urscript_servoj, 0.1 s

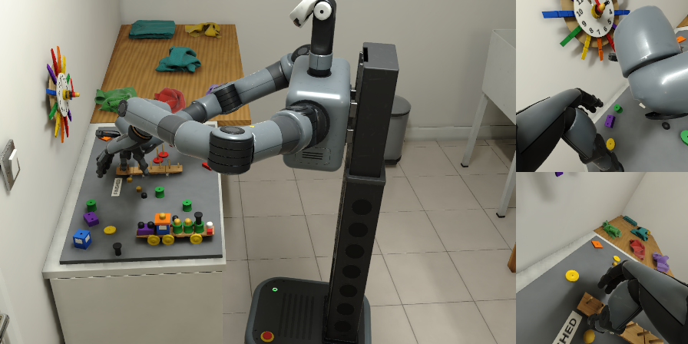R joints 65 5 -59 59 25 -110 131, 654 -2 68, 13 4 -99, 27 -96 0, 50, tips 17 14 124, 27 80 125, 6 80 125, -16 81 121. L joints 85 88 -81 111 -104 57 -131, 561 220 188, 0 0 -100, -100 1 0, 96, tips 16 13 122, 29 -106 123, 6 -107 125, -18 -107 121. Torso joints 612. Base. Camera 28 1480 1073, 10 -83 -55, -99 -14 3
servoj([1.1317, 0.0939, -1.0278, 1.0382, 0.4434, -1.9198, 2.2881]) # right
rq_move(122) # right
set_thumb([0.017, 0.014, 0.124]) # right
set_index([0.027, 0.080, 0.125]) # right
set_middle([0.006, 0.080, 0.125]) # right
set_ring([-0.016, 0.081, 0.121]) # right
servoj([1.4831, 1.5284, -1.4165, 1.9302, -1.8232, 0.9869, -2.2815]) # left
rq_move(0) # left
set_thumb([0.016, 0.013, 0.122]) # left
set_index([0.029, -0.106, 0.123]) # left
set_middle([0.006, -0.107, 0.125]) # left
set_ring([-0.018, -0.107, 0.121]) # left
set_torso([0.612])
set_base([0.000, 0.000, 0.0000])

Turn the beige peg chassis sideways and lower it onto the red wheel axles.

servoj([1.1327, 0.0827, -1.0323, 1.0167, 0.4428, -1.9120, 2.2911]) # right
rq_move(121) # right
set_thumb([0.017, 0.013, 0.124]) # right
servoj([1.4822, 1.5286, -1.4168, 1.9294, -1.8226, 0.9853, -2.2825]) # left
set_thumb([0.017, 0.012, 0.122]) # left
set_base([0.000, 0.000, -0.0001])
